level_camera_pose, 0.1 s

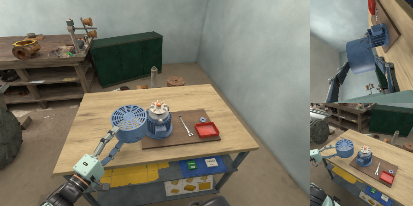R -158 503 363, 46 -1 89, 1 100 1, 89. Base. Head -7 40. Camera 710, 0 65 76, 100 0 0
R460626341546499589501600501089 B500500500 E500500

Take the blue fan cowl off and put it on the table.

R456637335539500592501600500080 E500499
